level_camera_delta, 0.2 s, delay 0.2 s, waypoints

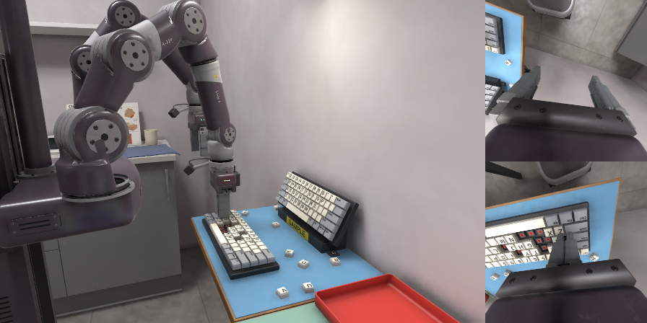R -59 327 793, 0 100 0, -32 0 95, 6. L -151 192 1032, 0 100 0, -44 0 90, 94. Base. Camera 369, 0 22 98, 100 2 0

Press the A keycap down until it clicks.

R506483506500501500502 L503500501500500500500 B500500500
